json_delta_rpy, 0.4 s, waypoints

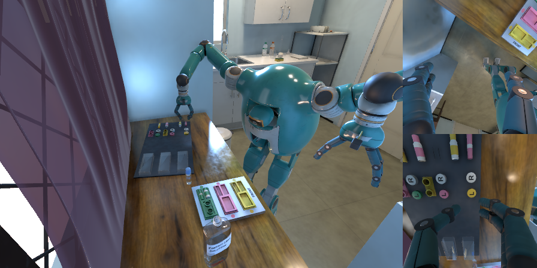R 267 -457 133, 1 0 -100, -79 61 -1, 33, tips 0 -26 145, 12 24 146, -12 24 146. L 340 398 303, 0 0 -100, 0 -100 0, 126, tips 0 75 145, 12 -74 147, -12 -74 147. Base. Camera 935 433 689, -57 -63 -53, -73 68 -2

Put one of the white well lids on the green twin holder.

{"right": {"position": {"x": -29.9, "y": -29.8, "z": -59.2}, "rotation": {"roll": 0.0, "pitch": 0.7, "yaw": -1.2}, "thumb": {"thumb_x": 0.0, "thumb_y": 0.1, "thumb_z": -0.1}, "index": {"index_x": 0.0, "index_y": -0.2, "index_z": -0.1}, "middle": {"middle_x": 0.0, "middle_y": -0.2, "middle_z": -0.1}}, "left": {"position": {"x": 0.2, "y": 0.0, "z": 0.1}, "rotation": {"roll": 0.1, "pitch": 0.0, "yaw": 0.0}}}
